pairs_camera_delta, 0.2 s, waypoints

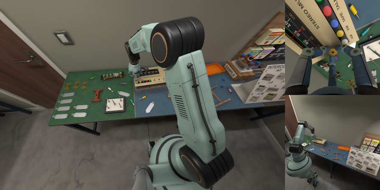R -53 -141 753, 1 51 86, -80 52 -30, 18, tips 0 -15 145, 15 8 145, -16 9 146. Base. Head -5 60. Camera 713, 0 -50 -87

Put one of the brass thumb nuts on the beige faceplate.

position x=+1 y=+1 z=-1 rotation rx=+0.0 ry=+14.5 rz=+25.1 grip=-15 thumb thumb_x=-1 thumb_y=+7 thumb_z=-4 index index_x=-13 index_y=-5 index_z=-6 middle middle_x=+15 middle_y=-7 middle_z=-8 | base forward=+0 left=+0 turn_left=+0.0 | head pan=-0.2 tilt=-0.2
